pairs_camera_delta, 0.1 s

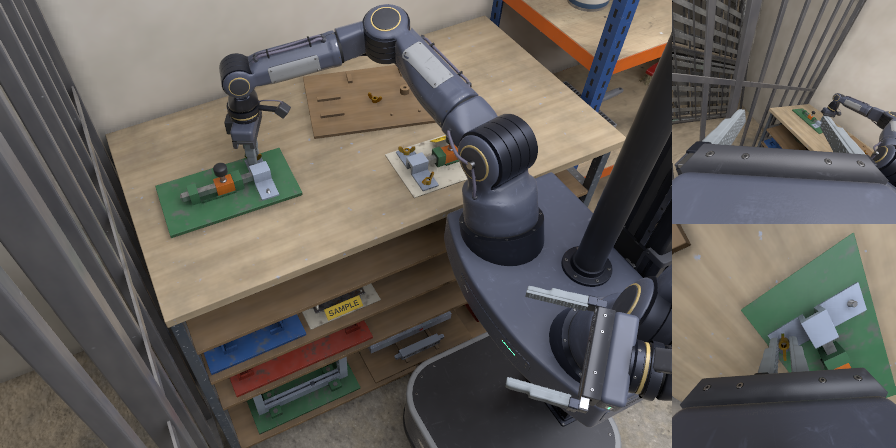R -191 -156 1395, 4 64 77, -8 77 -64, 15. L 240 144 765, -93 -21 32, 31 -89 33, 110. Base. Camera 1003, -4 -64 -77

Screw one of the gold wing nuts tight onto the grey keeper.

R: position x=+1 y=+0 z=+1 rotation rx=+0.8 ry=+17.6 rz=+20.8 grip=-15 | L: position x=+0 y=+0 z=+0 rotation rx=+0.0 ry=+0.0 rz=+0.0 | base forward=+0 left=+0 turn_left=+0.0
